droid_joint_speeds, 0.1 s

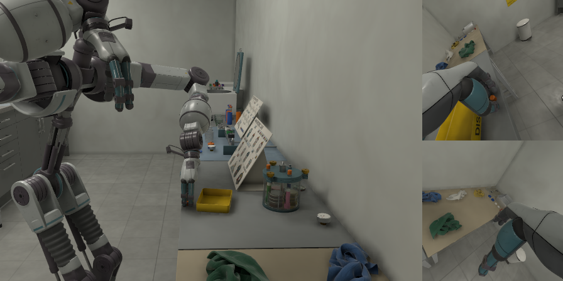R joints 126 81 -72 139 80 -115 90, 460 -387 1298, -1 1 -100, 75 -66 -1, 119, tips 21 -14 152, 30 130 154, 6 130 155. L joints 102 61 -124 129 44 -26 21, 443 132 821, 1 -2 -100, -39 92 -2, 25, tips 21 -35 153, 34 -80 155, 9 -81 155. Torso joints 505. Base. Camera 953 -1176 1417, -29 93 -24, 95 30 1

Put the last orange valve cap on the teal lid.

[0.00, 0.00, 0.00, 0.00, 0.00, 0.00, 0.00, 0.00, 0.000, 0.000, 0.000, 0.000, 0.000, 0.000, 0.000, 0.000, 0.000, 0.00, 0.00, 0.00, 0.00, 0.00, 0.00, 0.00, 0.88, 0.000, -0.016, 0.000, 0.000, 0.016, 0.000, 0.000, 0.015, 0.000, 0.000, 0.000, 0.000, 0.00]
